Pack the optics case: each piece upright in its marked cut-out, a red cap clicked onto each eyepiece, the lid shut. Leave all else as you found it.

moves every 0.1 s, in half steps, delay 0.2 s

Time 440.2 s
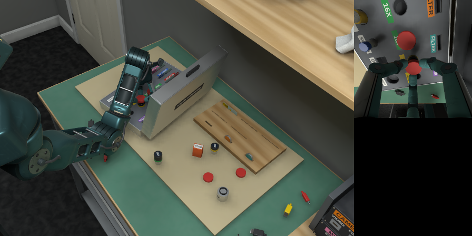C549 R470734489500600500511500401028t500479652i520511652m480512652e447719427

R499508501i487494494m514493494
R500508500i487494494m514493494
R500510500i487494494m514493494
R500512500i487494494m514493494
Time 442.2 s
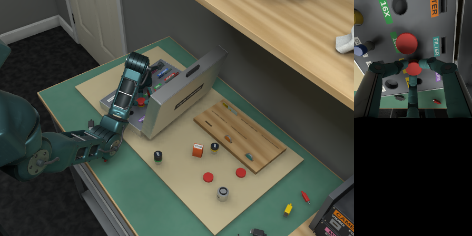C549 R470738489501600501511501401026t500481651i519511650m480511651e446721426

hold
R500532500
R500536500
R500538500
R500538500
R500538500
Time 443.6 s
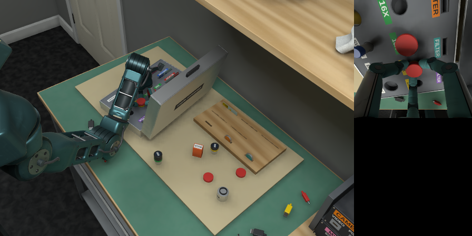C549 R470739489500600500511500401028t500481651i520511651m479512652e446721426

R500490497t500498500i501501500m499501500
R501478499501500499500t500497499i502501499m498501499
R504460499503502497500i502501499m498501499
R513440496508506494500t500496500i502501500m499501500
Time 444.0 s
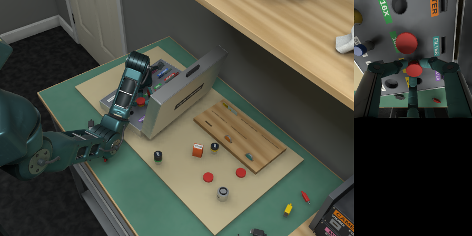C549 R470738489500600500511500401032t500479651i522513651m477514652e446720426

R524426490514510491500t500495502i501501502
R537406486520514489500t500495502i502501502
R545392483524516487500
R551386480524518487500t500498501m499500501
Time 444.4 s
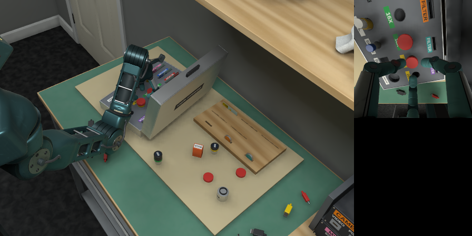C549 R473724488505600507507507400039t500474651i524514651m475514652e450716428

R555386476523518489500
R561388473521518493500t500499500i501501500
R568392468520520494500
R577406458516520496500
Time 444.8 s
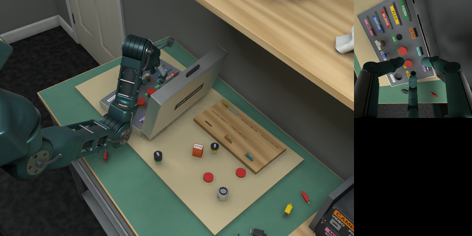C549 R484701484516596523495524403042t500471653i525514652m474515653e459707430

R586420447513520498500
R596448437507520504500
R600476427500522508500
R598514423494522511500
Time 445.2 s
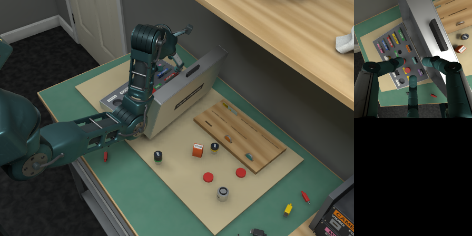C549 R501682475521593530482534408043t500470652i526515652m474515653e473697425

R591542424490524513500
R577574433487524513500
R563594442486524511500
R551608452486524511500
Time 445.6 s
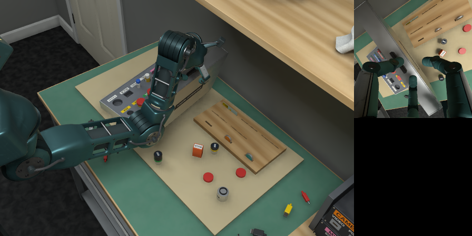C549 R520686459517596523465528411043t500470652i526515652m474515653e481697414

R544614459485526510500
R538620462483526509500
R534620466482526507500
R529614470482524507500
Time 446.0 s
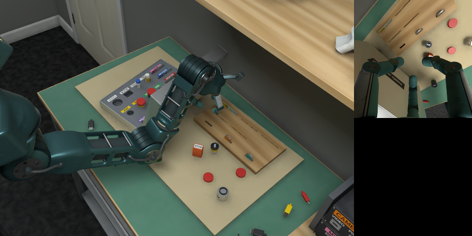C549 R531709449512599510448515416043t500470652i526515652m474515653e479708408

R524602476483522506500
R515582484489518503500
R508560491493512501500
R503534497
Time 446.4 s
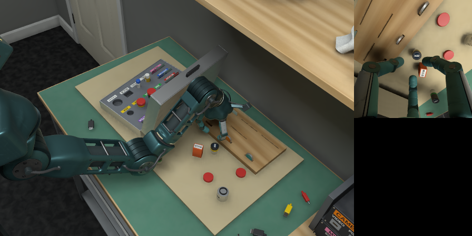C549 R536731443507600497434502425043t500470652i526515652m474515653e474715405

hold
R500500500499500499500
hold
hold
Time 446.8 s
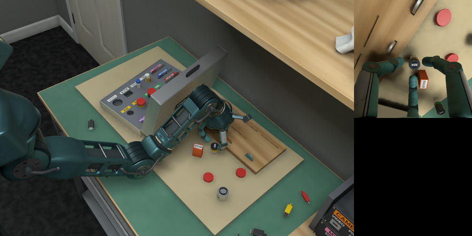C549 R537737442506600494431500428043t500470652i526515652m474515653e473716405

R496504496
R491510494
R493516493
R497516497
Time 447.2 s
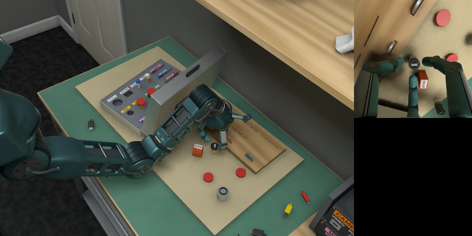C549 R536738441506600494431500428043t500470652i526515652m474515653e472717405

R500518500
R501518501
R500516500
R500510500
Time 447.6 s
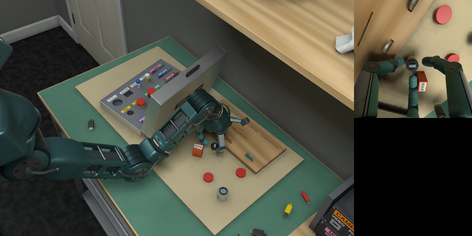C549 R536741441506600494431500428043t500470652i526515652m474515653e471719404

R500504500
hold
hold
Rt500505500i496498500m505497500
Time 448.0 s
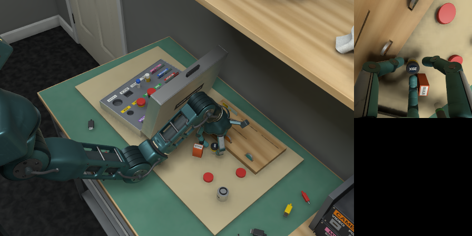C549 R536743441507600494431500428043t500470652i526515652m474515653e471719403

hold
Rt500505500m505497500
Rt500505500i496498500m505497500
Rt500505500i496498500m505497500
Rt500505500i496498500m505497499
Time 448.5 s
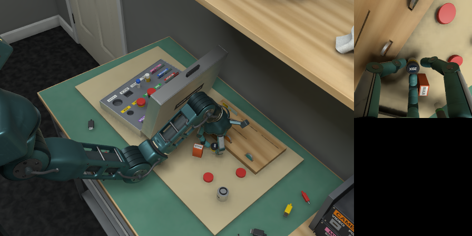C549 R536743441507600494431500428031t500477652i522513652m480512653e471719403

Rt500502500i496498500m503498499
Ri499499500
Rt500506497i493496497m509495496
Rt500511495i488493494m514492493
R499488501503498500500t500509496m513493494
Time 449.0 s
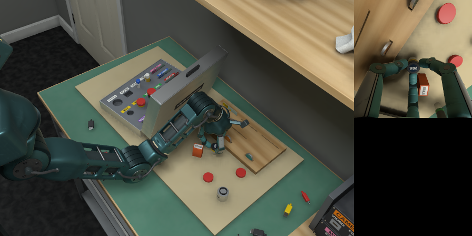C549 R536743441507600494431500428025t500479653i519511653m482510653e471719403

R497468500504498499500
R493442501506496494500i489494495
R486422506510492490500
R476402510514488486500
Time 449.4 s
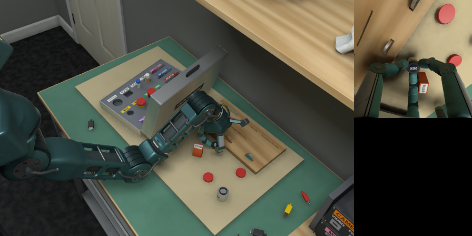C549 R535739441507600496432502427023t500481652i518511652m483510653e472718404

R469386512517486483500
R465374516517486480500t500510496i488493494m513492493
R461372520517486480500t500511495i486492493m515491492
R454376524515486479500t500512495i484491492m517490491
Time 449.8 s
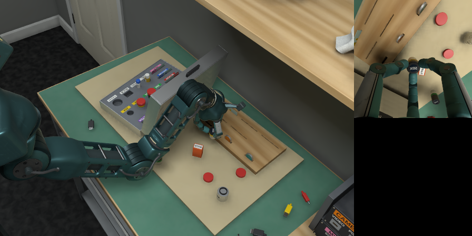C549 R531718443519598507439517422023t500481652i518511652m483510652e474715405

R448380527514488477500
R437388536514490477500
R425400547514492474500
R414420559513492476500t500510495i486492493m515491492
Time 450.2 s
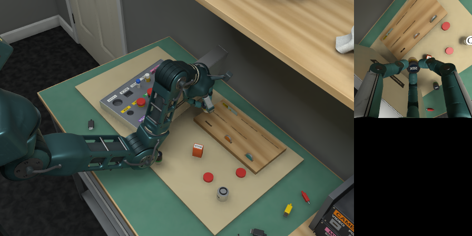C549 R522693449533592520451535420022t500481652i518510652m484509652e476707413

R404442569510492479500t500512495i485491492m516491491
R400476573503490486500t500508496i489494494m512493494
R399516571496486493500
R404556563487482502500
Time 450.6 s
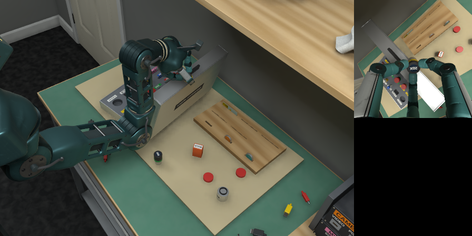C549 R504678461546584529462548421023t500481652i518510652m484510652e465704428

R413584549482480507500t500508497i489494495
R422598536477480511500
R427606526473478516500
R429610520472476520500
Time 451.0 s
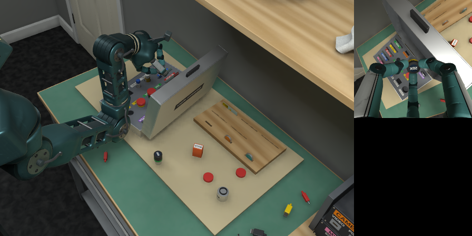C549 R484690473541587527472540413023t500481652i518511652m483510652e449713432

R432612517472476523500t500509496i488493494
R435610515472478526500t500510495i487492493m514492492
R442602510472478526500t500511495i485491493m516491492
R455588506476480524500t500512495i484491492m516491491
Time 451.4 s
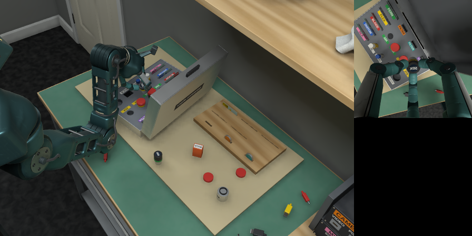C549 R470713477525596513483518403023t500481652i518511652m483510652e440722427

R472570503483486520500
R486546500490492513500
R494520500t500510495i486492493m515492492
Rt500508497i489494495m511493495
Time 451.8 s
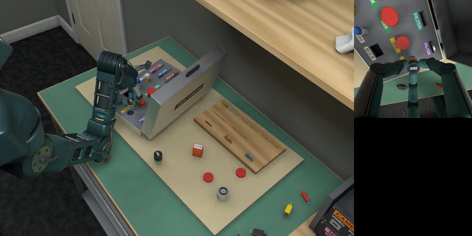C549 R461730478509600500494501400022t500481652i518510652m484509652e438726424

R500498500
Rm512493494
R500502500
R500508500499500499500
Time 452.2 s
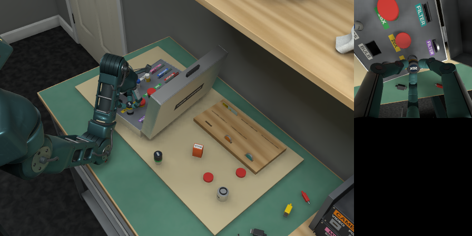C549 R460731478508600500495500400023t500481652i518511652m483510653e438726424

R499512501
R499514501497500500500
R500514500
R500514500
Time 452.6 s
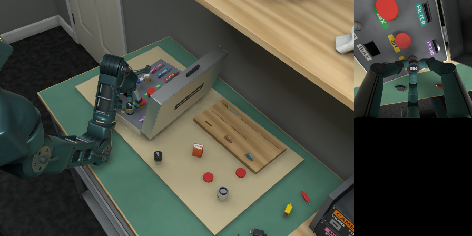C549 R460733478509600499494499400023t500481652i518511652m483510653e438727423

R501514499
R500516500
R500516500
R500516500
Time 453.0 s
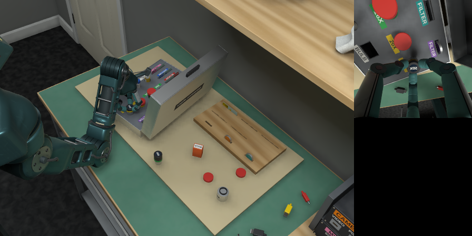C549 R460736478509600498494498400023t500481652i518511652m483510653e437728421

R500512500
hold
R500502500
hold
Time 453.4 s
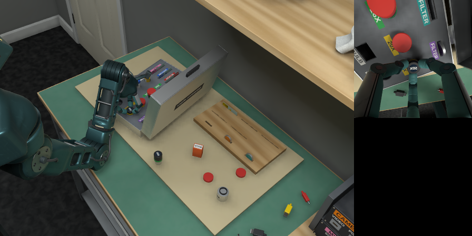C549 R460739478509600498494499400023t500481652i518511652m483510653e436729420

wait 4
R500502500
hold
hold
Rt500507497i491495496m510494495
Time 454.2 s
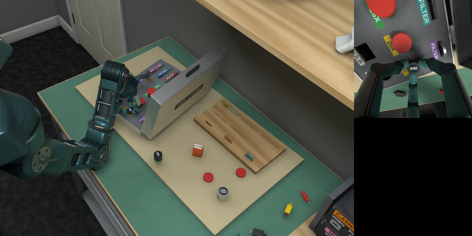C549 R460739478509600498494499400025t500480652i519511652m482510653e436729420

Rt500502499i497498499m503498499
Rt500499500i501500500m499500500
Rt500499500i501501500m499501500
Rt500498500i501501500m498501500
Rt500498500i502501500m498501500
Rt500494500i505503500m494503500
Rt500491500i508504500m492505500
Ri505503500
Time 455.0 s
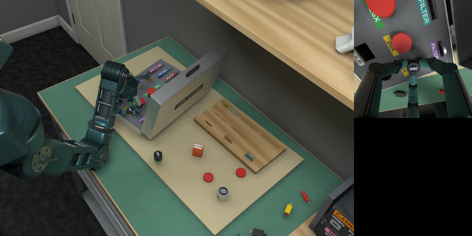C549 R460739478509600498494499400031t500477652i522513652m480512653e436730420

hold
Rt500498500
hold
hold
R500498500
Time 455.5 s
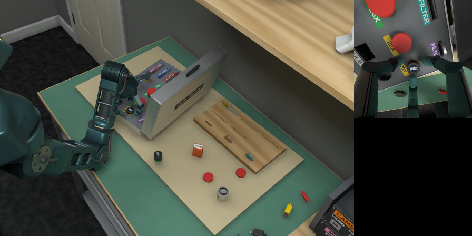C549 R460739478509600498494499400046t500469653i527515652m473516653e436730420

R500494500
R501478499501500499500
R506460500503500497500
R518442504510500496500
R533430507518498493500
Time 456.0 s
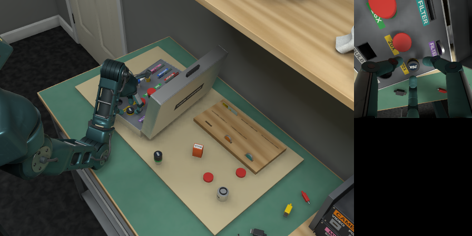C549 R461735478510600499494500400046t500469653i527515652m473516653e437728422

R550416507524498490500
R562402508525498488500
R571394505525498488500
R574392502525498488500
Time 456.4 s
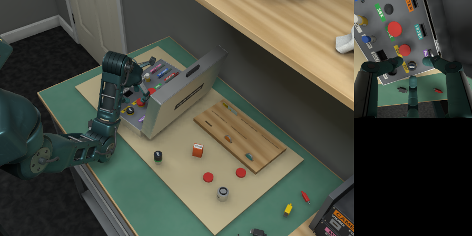C549 R470718480516598514496515401046t500469653i527515652m473516653e445722426

R578394495523498489500
R581394489518496490500
R585402480514496494500
R589410467511496497500
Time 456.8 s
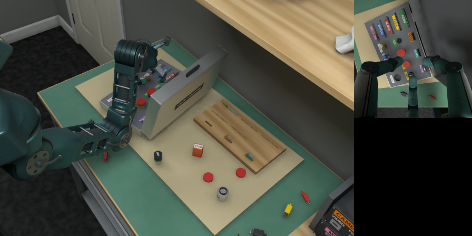C549 R486696480523593530500531405046t500468653i527515652m473516653e459710428

R597430450507496499500
R601456437500494500500
R603492427494494503500
R598524423490494507500
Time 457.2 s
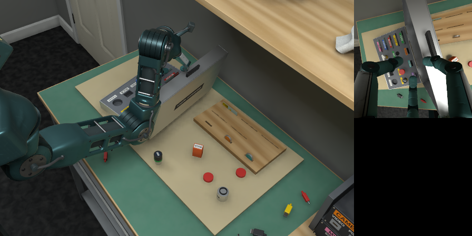C549 R505682471523591535504535406046t500468653i527515652m473516653e476698421

R590552423489494509500
R581568426487494507500
R574582427484494507500
R570586429484496507500
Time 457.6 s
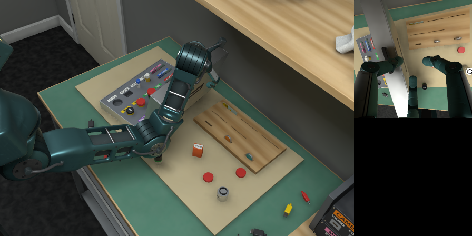C549 R524690455516594528506528404046t500468653i527515652m473516653e485697407

R566590430484496507500
R565592432484496507500
R563596433484496507500
R562596432486496509500
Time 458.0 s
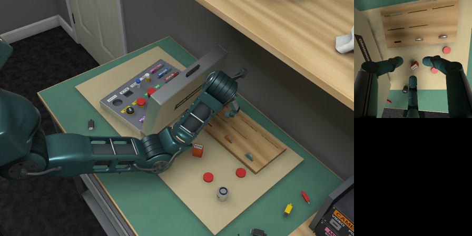C549 R538709440510598518508518402046t500468653i527515652m473516653e488700397

R560598433484496507500
R556596437484496507500
R549592444486498506500
R541584453486498506500
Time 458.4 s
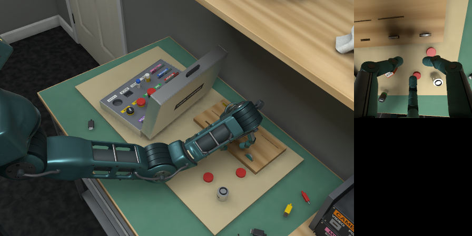C549 R550729427503600508510508401046t500468653i527515652m473516653e491699390

R527568467489498503500
R515550481493500501500
R506528491
R501510499
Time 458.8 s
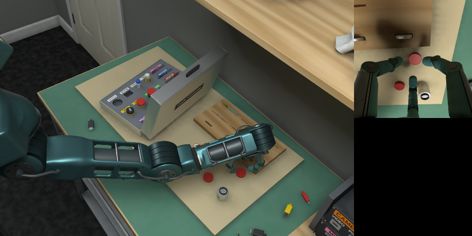C549 R556743419500600501511501401046t500468653i527515652m473516653e494693388

hold
hold
hold
hold
R501504501
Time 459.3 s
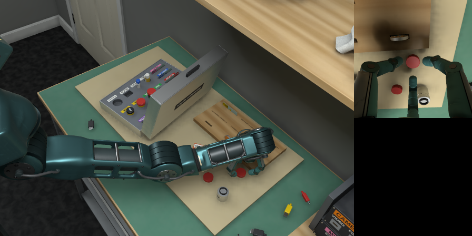C549 R556745419500600500511500401046t500468653i527515652m473516653e494693388

R504510501
R504518501499498499500
R501522501
R499520501500500500500
R500514500
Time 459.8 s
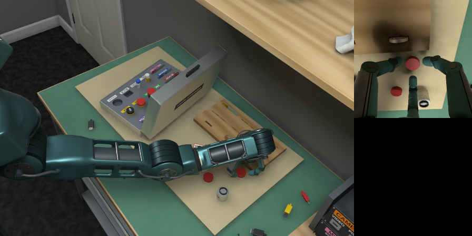C549 R557747419500600500512500401046t500468653i527515652m473516653e494692388

R500508500
hold
R500502500
hold
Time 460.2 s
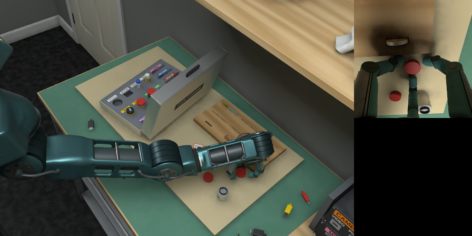C549 R557750419500600500511500401046t500468653i527515652m473516653e494692388

Rm500500499
hold
Rt500503500i498499500m503498500
R500500500t500505500i496498500
R500498500t500505500m503498500
Rt500505500i496498500m504498500
Rt500505500i496498500m504498500
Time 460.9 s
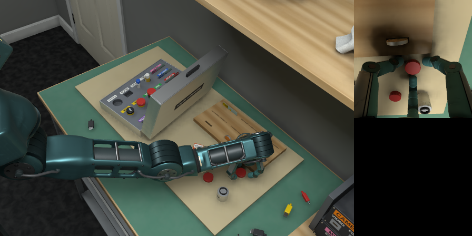C549 R557750419500600500511500401040t500472653i524514652m475514652e494692388

Rt500505500i496498500m504498500
R500496500t500505500i496498500m504498500
R497480503t500501500i499500500m501500500
R494460506503500500500t500504498i495497498m506497498
